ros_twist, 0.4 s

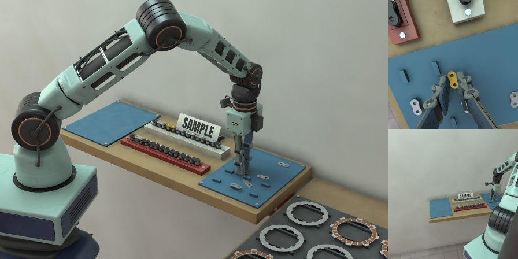R 391 -415 908, 0 0 -100, 93 -38 0, 16. Base. Camera -1154 -693 1846, 85 23 -47, 26 -97 0

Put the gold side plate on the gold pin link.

twist: {linear: {x: 0.025, y: 0.112, z: 0.089}, angular: {x: 0.00, y: 0.00, z: 0.00}}
gripper: {position: 0.013}
cmd_vel: {linear: {x: 0.000, y: 0.000}, angular: {z: 0.000}}
